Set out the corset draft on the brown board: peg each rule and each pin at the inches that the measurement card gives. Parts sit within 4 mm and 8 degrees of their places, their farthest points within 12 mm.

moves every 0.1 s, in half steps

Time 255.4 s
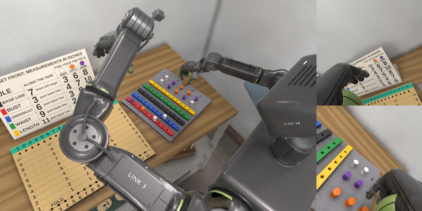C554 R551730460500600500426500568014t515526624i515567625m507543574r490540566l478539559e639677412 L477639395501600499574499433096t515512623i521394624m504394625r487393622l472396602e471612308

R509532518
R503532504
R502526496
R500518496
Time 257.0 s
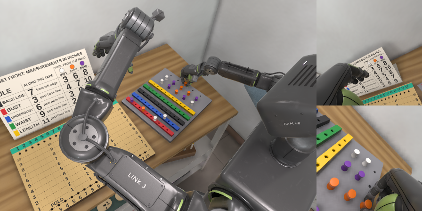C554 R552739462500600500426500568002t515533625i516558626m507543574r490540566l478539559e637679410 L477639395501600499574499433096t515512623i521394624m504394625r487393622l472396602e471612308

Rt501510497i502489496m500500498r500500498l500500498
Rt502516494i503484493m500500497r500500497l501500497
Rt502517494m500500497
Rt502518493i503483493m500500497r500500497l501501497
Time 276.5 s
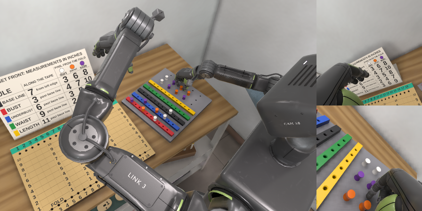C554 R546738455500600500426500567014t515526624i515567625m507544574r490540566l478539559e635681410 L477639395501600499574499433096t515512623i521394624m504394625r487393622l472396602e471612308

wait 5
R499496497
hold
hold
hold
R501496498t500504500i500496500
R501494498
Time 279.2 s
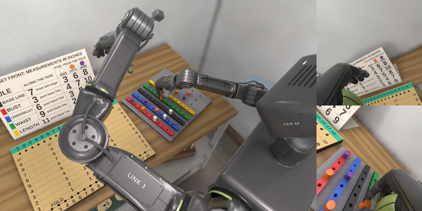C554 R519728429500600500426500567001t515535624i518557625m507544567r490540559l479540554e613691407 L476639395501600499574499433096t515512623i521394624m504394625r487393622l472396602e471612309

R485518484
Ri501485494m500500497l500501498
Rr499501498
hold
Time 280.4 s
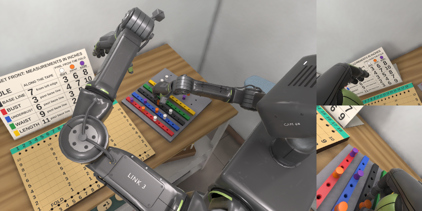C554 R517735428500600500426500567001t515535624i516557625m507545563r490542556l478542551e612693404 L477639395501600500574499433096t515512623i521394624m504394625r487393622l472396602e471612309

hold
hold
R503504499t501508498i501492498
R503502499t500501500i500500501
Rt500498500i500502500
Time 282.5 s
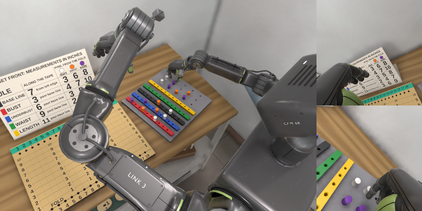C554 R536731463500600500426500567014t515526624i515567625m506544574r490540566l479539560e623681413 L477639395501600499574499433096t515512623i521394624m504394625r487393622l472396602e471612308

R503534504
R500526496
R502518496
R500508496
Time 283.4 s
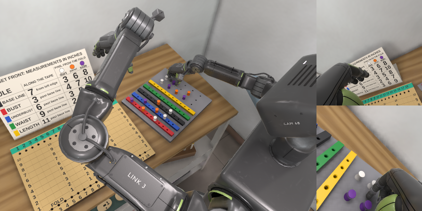C554 R537738464500600500426500567013t515527624i515567625m506544574r490540566l479539560e622684412 L477639395501600499574499433096t515512623i521394624m504394625r487393622l472396602e471612308

Rt500505500i500496500
Rt500504500i500495500
Rt500504500
Rt500504500i500495500
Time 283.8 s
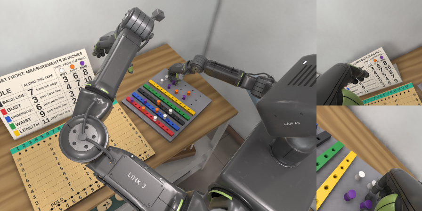C554 R536738464500600500426500567004t515533624i515561625m506544574r490540566l479539560e622684412 L477639395501600499574499433096t515512623i521394624m504394625r487393622l472396602e471612308

R501494498t500505500i501495500
R501482498t500501500i500498500
R500466496t500507498i501493498m500500499r500500499l500500499
R491448487t501513495i502487495m500500497r500500497l500500498
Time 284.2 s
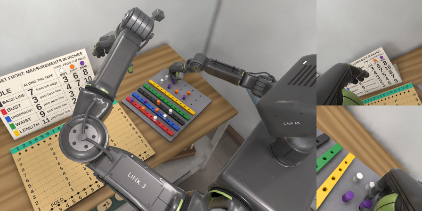C554 R536735464500600500426500567002t515534625i516559626m506544574r490540566l479539559e623683413 L477639395501600499574499433096t515512623i521394624m504394625r487393622l472396602e471612308

R478442476t502518493i503484493l501500497
R455454456500502500500m500500497r500500497
R435474437t502518494i503483494m500500497r500500497l501501497
R426490429m500500497r500500497
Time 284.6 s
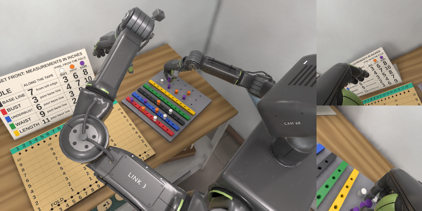C554 R527726455500600500427500568000t515536624i516558625m506544570r490540562l479539556e618683413 L477639395501600499574499433096t515512623i521394624m504394625r487393622l472396602e471612308

R427496430m500500497r500500497l500500498e443518490
R428502428m500500497r500500497l500500498
R431506431
R446518445i503483493m500500497r500501498l500501498
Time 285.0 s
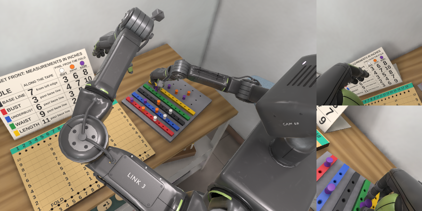C554 R512727440500600500426500568000t515536624i516558626m506544567r490540559l479540553e605688410 L477639395501600499574499433096t515512623i521394624m504394625r487393622l472396602e471612309

R465524466
R485516484m500500497r500501498l500501498
hold
hold
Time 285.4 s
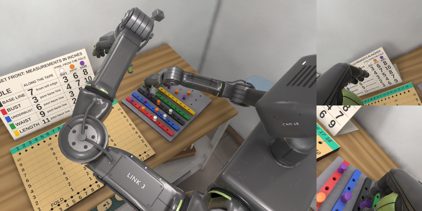C554 R507730436500600500427500568000t515536624i517558626m506544564r490541557l478541551e601690407 L476639395501600499574499433096t515512623i521394624m504394625r487393622l472396602e471612309

R502498496m500501499r499502499l500501499
hold
R503502499
R504508502
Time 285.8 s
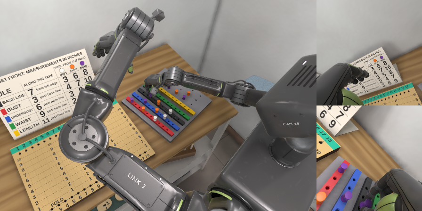C554 R507731436500600500426500568001t515536624i517558626m506545563r490542556l478542551e601690407 L477639395501600499574499433096t515512623i521394624m504394625r487393622l472396602e471612309

R504514502
R501516498
R502516496
R502516496
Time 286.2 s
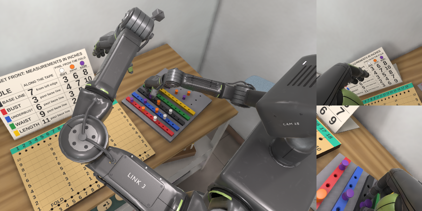C554 R507734436500600500426500568001t515536624i517558625m506545563r490542556l478542551e602691406 L477639395501600499574499433096t515512623i521394624m504394625r487393622l472396602e471612309

hold
R501506498
hold
Rt504518494r500501500
Rt503514496i501488496
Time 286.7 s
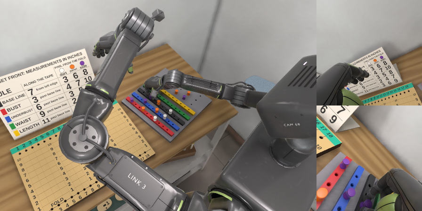C554 R507735436499600500426499568001t515535624i517557625m506545563r490543556l478542551e601691406 L477639395501600500574499433096t515512623i521394624m504394625r487393622l472396602e471612309

Rt501505499i500496499r500500499
R502502496t499499500i500501500r500499500
R502500496t499497500i500503500
R503498499t500495500i500505500
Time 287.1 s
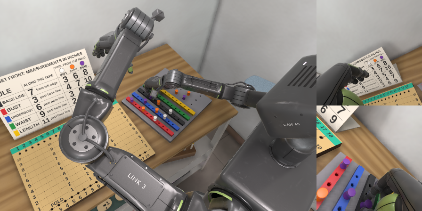C554 R507735436500600500426500568004t515533625i517559626m506545563r490542556l478542550e601691406 L476639395501600499574499433096t515512623i521394624m504394625r487393622l472396602e471612309

Rt500492500i499509500m500498503r500499502l501498502
R501492498t500491499i499507500m500499503r500499506l501498505
R502474496i499504500m500499507r500499505l500499504
R502458501t500499500m500500506l500499506
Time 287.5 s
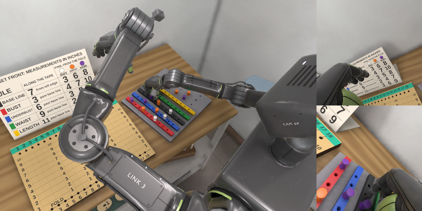C554 R508733436500600500427500568016t515525624i516567626m506544566r490541561l479540554e602691406 L477639395501600499574499433096t515512623i521394624m504394625r487393622l472396602e471612309

R512462521m500501505r500500502
R528474544m500501503r500500502l501499504
R538484565t500502500m500500502r500500502
R542494574t500501500m500500502r500500502
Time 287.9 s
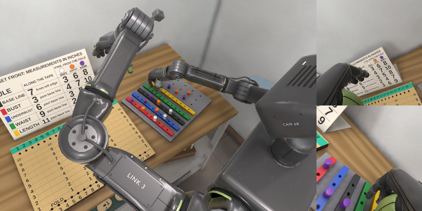C554 R512728445500600500426500568015t515526625i516567626m507544572r490541563l479539559e605687410 L476639395501600499574499433096t515512623i521394624m504394625r487393622l472396602e471612309

R543498576r500500502
R544498574m500500502r500500502
R544498574e516474521
R543502572
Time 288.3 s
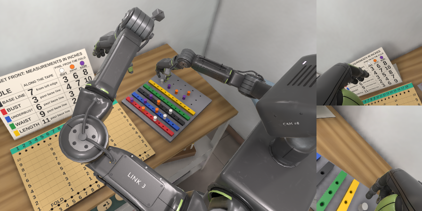C554 R522728463500600500426500568014t515527625i516567626m507544574r490541565l479539559e610682414 L477639395501600499574499433096t515512623i521394624m504394625r487393622l472396602e471612308

R535516557
R524526538
R511532519
R503532504
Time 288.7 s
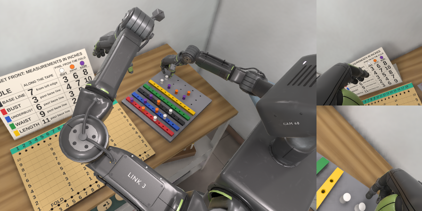C554 R527734472500600500426500568014t515527625i516567626m507544574r490541565l479539559e610681415 L477639395501600499574499433096t515512623i521394624m504394625r487393622l472396602e471612308

R500528496
R500518496
R502506496
R502500496
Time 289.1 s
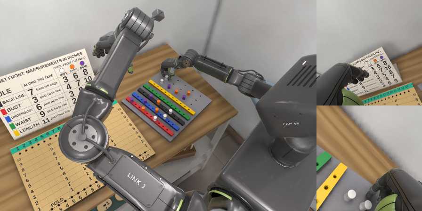C554 R527738472500600500426500568014t515527625i516567626m507544574r490541565l479539559e609682414 L477639395501600499574499433096t515512623i521394624m504394625r487393622l472396602e471612308

hold
hold
Rt500505500i500495500
hold
Rt500505500i500495500
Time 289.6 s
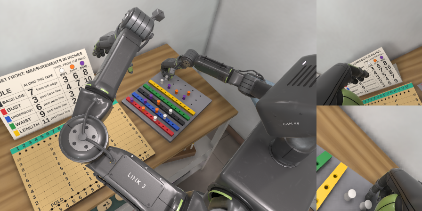C554 R527738472500600500426500568008t515531625i516563626m507544574r490541565l479539559e609683414 L477639395501600499574499433096t515512623i521394624m504394625r487393622l472396602e471612308

Rt500505500i500494500
Rt499505500i500494500
R501494498t500505500i501494500
R501480498t500502499i500497499
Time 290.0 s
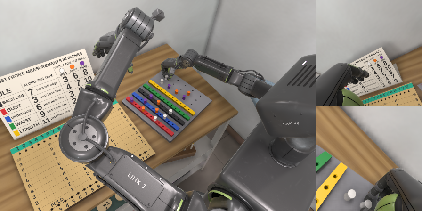C554 R527738472500600500426500568002t515534625i516559626m507544574r490541565l479539559e609682414 L477639395501600499574499433096t515512623i521394624m504394625r487393622l472396602e471612308

R500464496t501508497i501492497m500500499r500500499l500501499
R503448484t501514495i502486494m500500497r500500497l500500498
R508442469t502518494i503483493l501500497
R516456443t502517494m500500497r500500497l501500497
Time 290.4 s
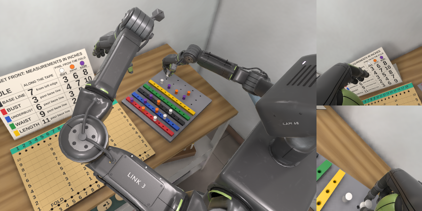C554 R529727468500600500427499568001t515535624i516557625m507544572r490541563l479539557e614681416 L477639395501600499574499433096t515512623i521394624m504394625r487393622l472396602e471612308

R522474422m500500497r500500497
R522488413m500500497l501500498
R523496411m500500497r500500497l500500498
R523500411
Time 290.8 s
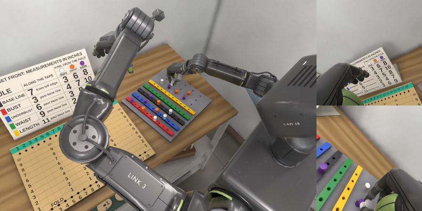C554 R534726449500600501427499568001t515535624i516557625m507544568r490541560l479539554e625682413 L477639395501600499574499433096t515512623i521394624m504394625r487393622l472396602e471612308

R523498411m500500497r500501497l500500498
R523498411
R525500412m500500497r500501498l500501498
R525504412e529504485
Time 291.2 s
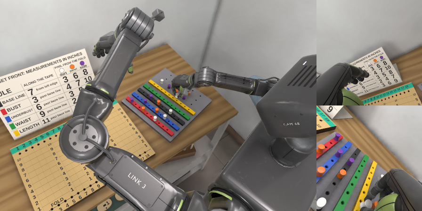C554 R539726430499600500427499568001t515535624i516557625m507544565r490542557l479540552e633684408 L477639395501600499574499433096t515512623i521394624m504394625r487393622l472396602e471612308

R523508416m500500497r499501499
R517518433500498500500
R511526454i503484494m500501498r499501499l500501499
R504518478
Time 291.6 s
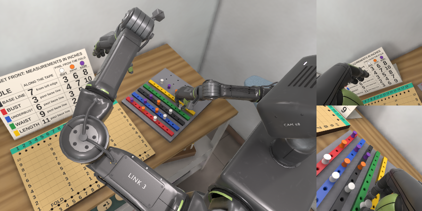C554 R542730418499600500426499567001t515535624i516557625m507545563r490542556l478541551e638686404 L477639395501600499574499433096t515512623i521394624m504394625r487393622l472396602e471612309

R502506492
hold
hold
R501504498
R503510499
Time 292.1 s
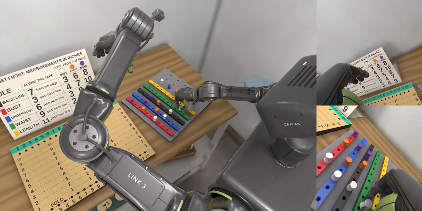C554 R542731418500600500426500567001t515535624i517558625m507545562r489543556l478541551e638687404 L477639395501600499574499433096t515512623i521394624m504394625r487393622l472396602e471612309

R503514499
R501514498
R500516496
R500518496
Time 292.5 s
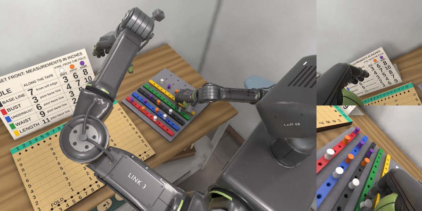C554 R543734418499600500426499567001t515536624i517558625m507545562r489543556l478541551e638688403 L477639395501600499574499433096t515512623i521394624m504394625r487393622l472396602e471612309

hold
R502506496
hold
R501506498499500497500
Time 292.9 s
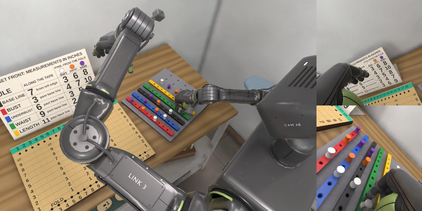C554 R542735418499600500426499567001t515535624i517557625m507545562r489543556l478541551e638688402 L477639395501600499574499433096t515512623i521394624m504394625r487393622l472396602e471612309

Rt503516494l500501500
hold
Rt502513496i501488496
R502504496t500504499i500496499l500499500
R502502496t500499500i500501500
Rt500497500i500503500
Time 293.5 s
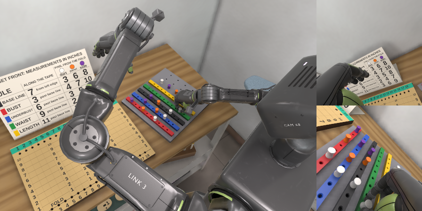C554 R542735418500600500426500567003t515533624i516558625m507545562r489543556l477541551e638688403 L477639395501600499574499433096t515512623i521394624m504394625r487393622l472396602e472612309

R502500496t500495500i500505500
R502498496t500492500i499509500m500499505r500498504l501499504
R501492498t500492500i499510500m500499504r500499504l501499503
R501476498t500493500i499509500m499500506r501498507l501499506
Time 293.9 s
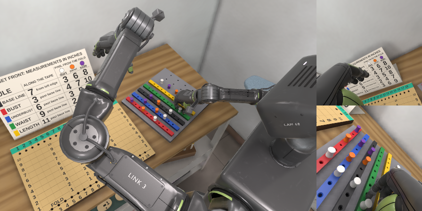C554 R543735418500600500426500567015t515526624i515567625m507544566r490541559l478540554e638688403 L477639395501600499574499433096t515512623i521394624m504394625r487393622l472396602e471612309

R501458503t500499500i499504500m499500503
R511460523t500502500i500499500m500499507r500499505
R522474546m500498505r500500502l501500502
R531486566i500497500r500500502
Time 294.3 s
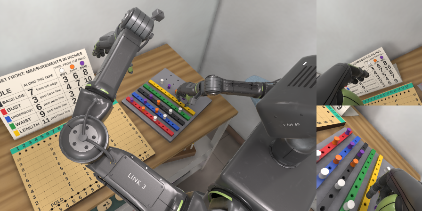C554 R546728425500600500426500567014t515526624i515568625m506543573r490540565l479539558e640683406 L476639395501600499574499433096t515512623i521394624m504394625r487393622l472396602e471612309

R534494576m500500502
R536500582r500500501l500500501
R535504579m500501501
R530514563
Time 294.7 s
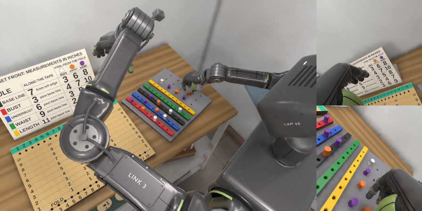C554 R553729443500600500426500567013t515527624i515567625m506543574r490540566l479539559e646674409 L477639395501600499574499433096t515512623i521394624m504394625r487393622l472396602e471612309

R520524541
R511532519
R503534504
R499528497
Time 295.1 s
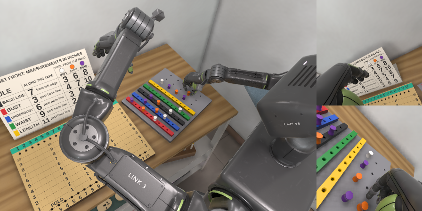C554 R555737447500600500426500567014t515527624i515567625m506543574r490540566l479539559e646675409 L477639395501600499574499433096t515512623i521394624m504394625r487393622l472396602e471612308

R500518496
hold
R501500498
hold
hold
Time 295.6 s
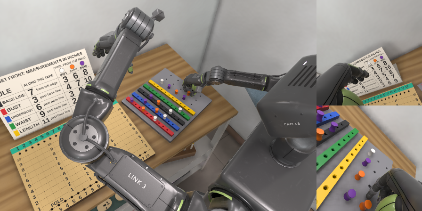C554 R555738447500600500426500567014t515527624i515567625m506543574r490540566l479539559e646677408 L477639395501600499574499433096t515512623i521394624m504394625r487393622l472396602e471612308

Rt500504500i500496500
hold
Ri500496500
Rt500503500i500496500
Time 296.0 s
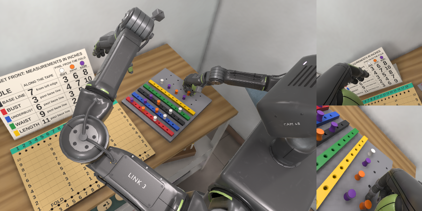C554 R555738447500600500426500567008t515530624i515563625m506543574r490540566l479539559e646677408 L477639395501600499574499433096t515512623i521394624m504394625r487393622l472396602e471612308

Rt500503500i500496500
Rt500503500i501495500
Rt500503500i501495500
Rt500504500i501495500
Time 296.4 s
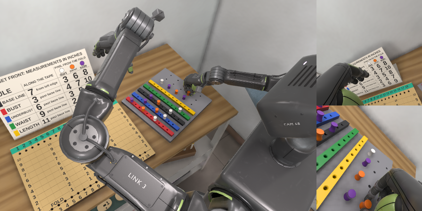C554 R555738447500600500426500567003t515533624i516559626m506544574r490540566l479539559e646677408 L477639395501600499574499433096t515512623i521394624m504394625r487393622l472396602e471612308

Rt500502499i500497499
Rt501509497i501491496m500500498r500500498l500500499
Rt501515495i502486494m500500497r500500497l501500497
Rt502516494i503485494m500500497
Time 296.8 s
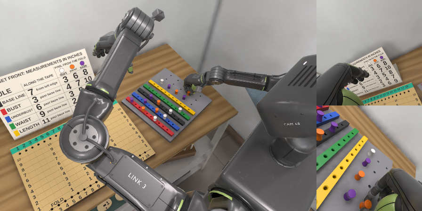C554 R555738447500600500426500567001t515534624i516557625m506544572r490540564l479539557e646677408 L477639395501600499574499433096t515512623i521394624m504394625r487393622l472396602e471612308

Rt502516494m500500497r500500497
Rm500500497r500500497l500500498
Ri502485494m500500497l500500498
Rt502515495m500500497r500500497l500500498
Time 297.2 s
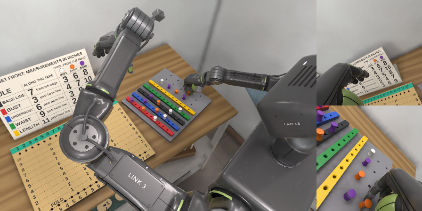C554 R555738447500600500426500567001t515535623i517557625m506544568r490540561l479540555e646677408 L477639395501600499574499433096t515512623i521394624m504394625r487393622l472396602e471612308

R501494498m500500497l500501498
R501482498m500500497r500501497l500501498
R497466496
R490450489m500500497l500501498
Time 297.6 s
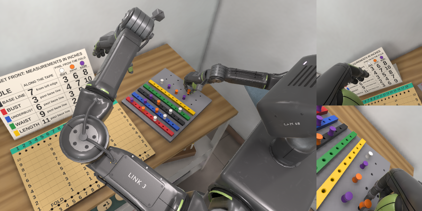C554 R555734447500600500426500567001t515535623i517557625m507544565r490541558l479541553e646675409 L477639395501600499574499433096t515512623i521394624m504394625r487393622l472396602e471612308

R478442476r499501498
R455456454e470512508
R432476434m500501499r500501499l500501499
R422494427
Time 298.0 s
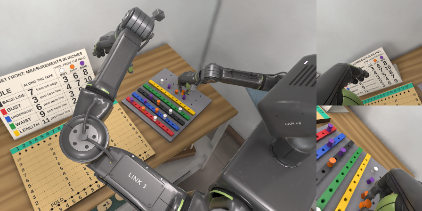C554 R544726436500600500426500567001t515535623i517557625m507545563r490542556l478542551e640678410 L477639395501600499574499433096t515512623i521394624m504394625r487393622l472396602e471612308

R426506429r500502499
R446516447
R465524466
R486518482
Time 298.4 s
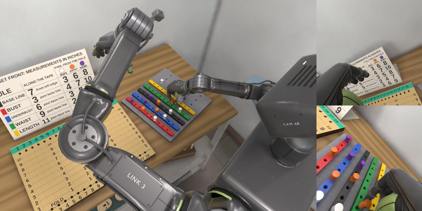C554 R533730426500600500426500567001t515535623i517557625m507545563r490543555l478542551e628688407 L476639395501600499574499433096t515512623i521394624m504394625r487393622l472396602e471612309

hold
R501498498
hold
hold
hold
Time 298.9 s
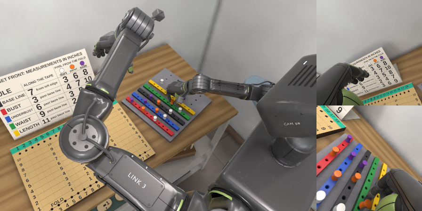C554 R533731426500600500426500567001t515535623i517557625m507545563r490543555l478542551e628688406 L477639395501600499574499433096t515512623i521394624m504394625r487393622l472396602e471612309

R501502498
R502508501
R502512501
R501514498
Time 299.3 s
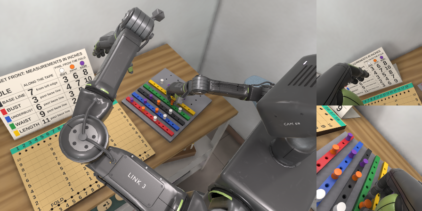C554 R533733427500600500426500567001t515535623i517557625m507545563r490543555l478542551e628689406 L477639395501600499574499433096t515512623i521394624m504394625r487393622l472396602e471612309

R500516496
R501516498
hold
R501506498
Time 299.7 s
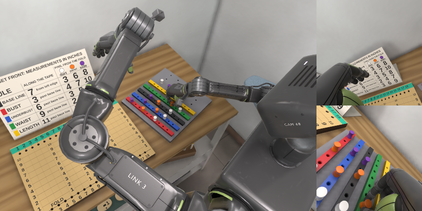C554 R533735427500600500426500567001t515535623i517557625m507545563r490543555l478542551e628689405 L477639395501600499574499433096t515512623i521394624m504394625r487393622l472396602e471612309

hold
hold
R502500496t502512496i501489496
Rt501504499i501496499
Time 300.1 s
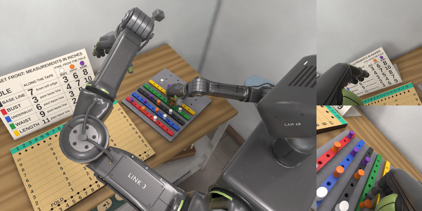C554 R533735427500600500426500567001t515535623i516557625m507545563r490543555l478542551e628690405 L477639395501600499574499433096t515512623i521394624m504394625r487393622l472396602e471612309

R501498498t500499500i500501500
Rt500497500i500503500
R501496498t500495500i500505500
R501492498t500493500i499508500m500498503r500498504l500498503
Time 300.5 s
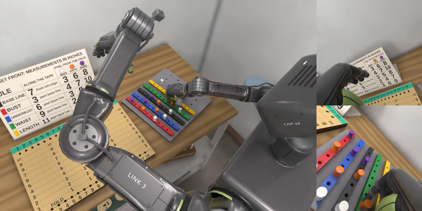C554 R533735427500600500426500567008t515530624i516561625m507545563r490543556l478542551e628689405 L477639395501600499574499433096t515512623i521394624m504394625r487393622l472396602e471612309

R501474498t500495500m500497505r500499503l501497505
R503460499m500500506r500498507l500499503
R519464511m500500504r500499504l501499505
R537474529m500500503
